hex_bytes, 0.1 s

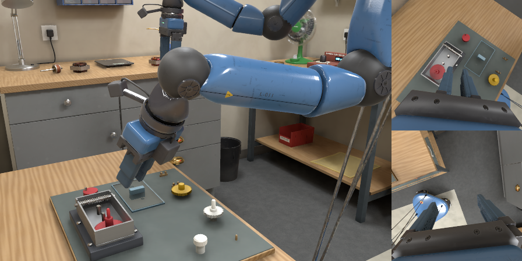R -83 160 1188, -8 100 0, -36 -3 93, 94. L -114 283 608, -43 85 30, 58 0 81, 22. Base. Camera 400, 0 31 95, 100 1 0

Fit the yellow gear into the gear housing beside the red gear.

8008008008008008000007D690B8237C77FC85EC35800800800
